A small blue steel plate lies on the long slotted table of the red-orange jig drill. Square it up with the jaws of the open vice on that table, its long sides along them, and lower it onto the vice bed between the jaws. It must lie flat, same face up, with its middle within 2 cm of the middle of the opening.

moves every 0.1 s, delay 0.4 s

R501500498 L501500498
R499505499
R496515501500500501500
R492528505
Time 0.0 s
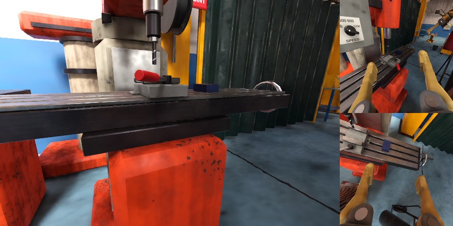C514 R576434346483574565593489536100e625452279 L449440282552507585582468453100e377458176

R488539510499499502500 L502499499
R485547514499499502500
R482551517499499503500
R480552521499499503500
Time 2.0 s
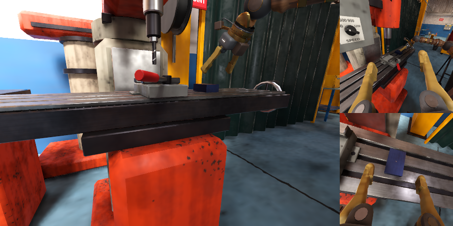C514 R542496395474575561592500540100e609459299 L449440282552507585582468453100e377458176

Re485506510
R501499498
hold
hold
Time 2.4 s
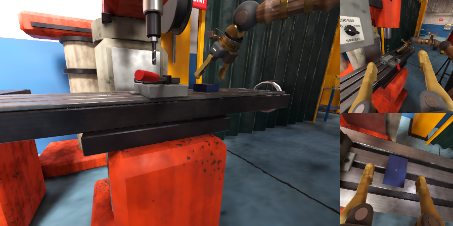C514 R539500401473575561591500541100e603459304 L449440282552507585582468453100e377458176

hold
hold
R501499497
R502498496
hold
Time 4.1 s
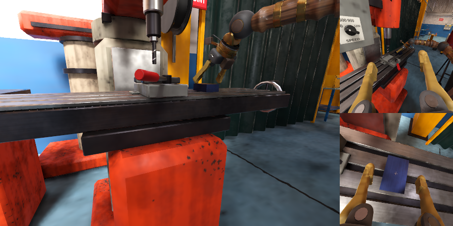C514 R538505405473575561591500541100e600462306 L449440282552507585582468453100e377458176

R501499497500500500460
R501499497500500500460
R501499497500500500460
R501499497500500500460
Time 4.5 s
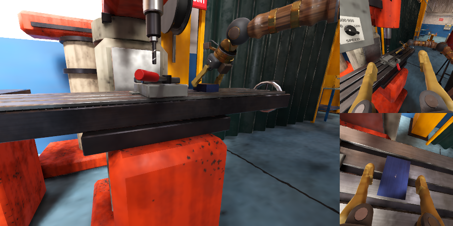C514 R537508406473574561591500541100e598463308 L449440282552507585582468453100e377458176

R501499497500500500460
R501499497500500500490
R501498497500500500490
R501494496500499500490
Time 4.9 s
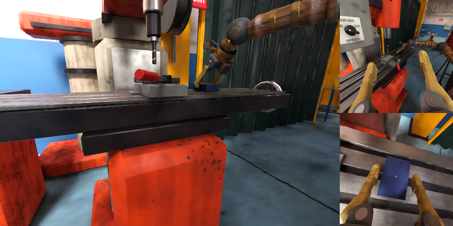C514 R537508406473574561591500541059e598463308 L449440282552507585582468453100e377458176

R500489494500496500500
R498484491501490500500
R496479487501485500500
R495482484501481500500
R496485482501479500500
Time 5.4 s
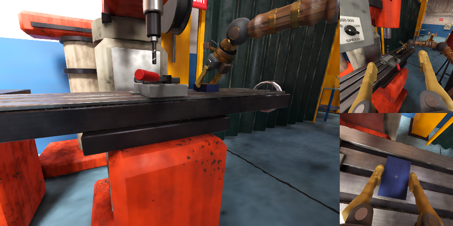C514 R537508406472575560591500541059e599463307 L449440282552507585582468453100e377458176

R496491482501478501500
R496493481501478501500
R496495481501478501500
R496496481501478500500
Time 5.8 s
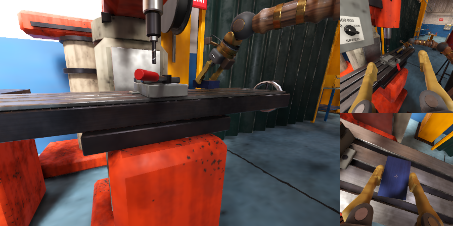C514 R536504403462575554581500558059e601464306 L449440282552507585582468453100e377458176

R496496482501478500500
R496496482501478500500
R496496484500481501500
R498496486500486500500
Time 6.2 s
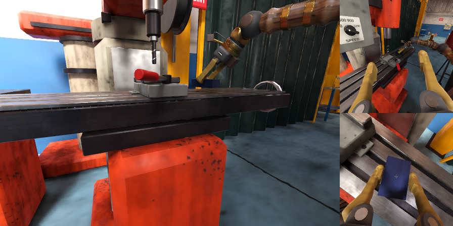C514 R534503397448575541562500578059e603467306 L449440282552507585582468453100e377458176

R500496490500492500500
R501496493
hold
hold
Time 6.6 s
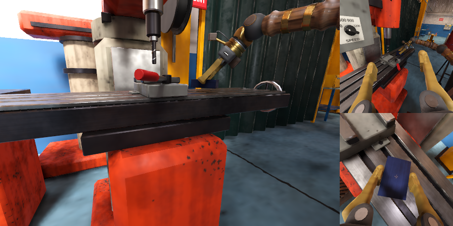C514 R532504392439574527540500592059e602469307 L449440282552507585582468453100e377458176

hold
hold
hold
R501495496
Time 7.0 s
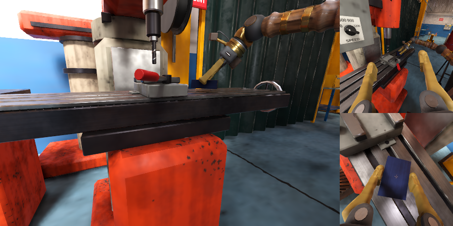C514 R532504391438575524536500593059e602470307 L449440282552507585582468453100e377458176

R501494496
hold
hold
R501495496
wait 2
R501501496
R501506496
R502508496
R501508497501500500540
hold
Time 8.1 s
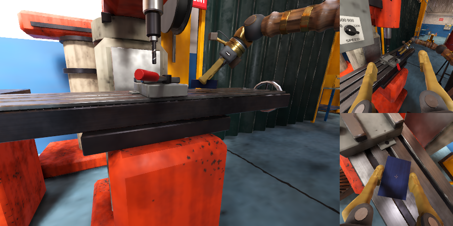C514 R532504391438575524536500593059e602470307 L449440282552507585582468453100e377458176

hold
R502504497
hold
hold
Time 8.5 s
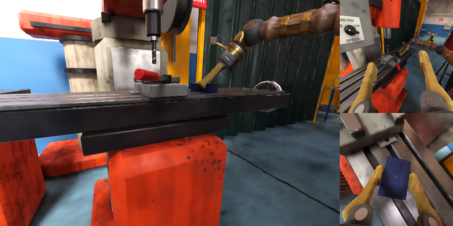C514 R531507391437574524536500593067e602471307 L449440282552507585582468453100e377458176

R501497497
R501488498500503500500
R501479498501508501500
R501476498501513501500
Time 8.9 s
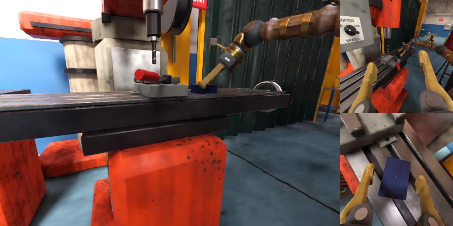C514 R532508391438574524536500593100e603471307 L449440282552507585582468453100e377458176

R501479498502518501500
R500486499502521501500
R501493499503522501500
R501497498503523501500
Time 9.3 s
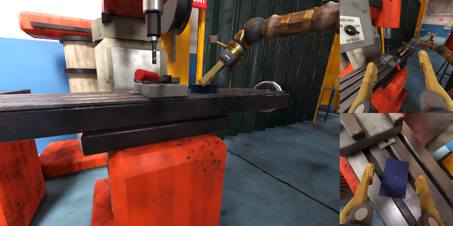C514 R532504391439574528541499591100e604469306 L449440282552507585582468453100e377458176

R501499498503523501500
R501499498502523501500
R501499498502523502500
R501498498503523502500
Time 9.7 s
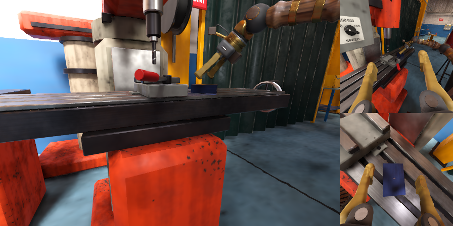C514 R532499392447572545563497578100e608465302 L449440282552507585582468453100e377458176

R502498498503523501500e482495511
R502499497503523501500
R501499497502524501500
R501499497502524502500
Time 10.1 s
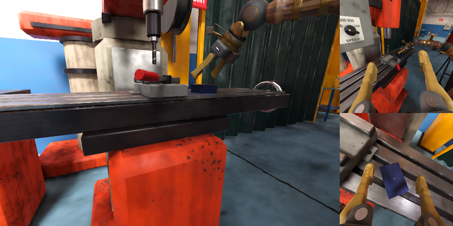C514 R532499392461570560582497557100e608462301 L449440282552507585582468453100e377458176

R502498498503523502500
R502499498503523501500
R502499497503523501500
R502499497502523501500
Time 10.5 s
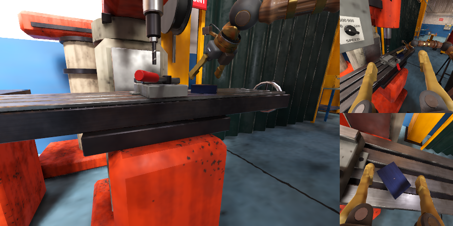C514 R532499392480567571595496531100e605460303 L449440282552507585582468453100e377458176

R502499496502523501500
R502499496502523501500
R502499496503522501500
R502499497502519501500
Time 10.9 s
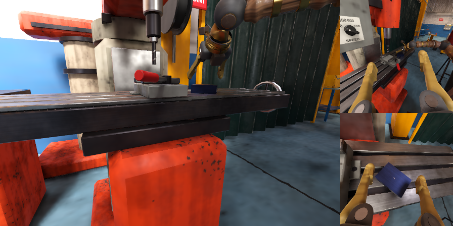C514 R533499391500564577600498502100e598457306 L449440282552507585582468453100e377458176

R502499497502515501500
R502499497501509500500
hold
hold
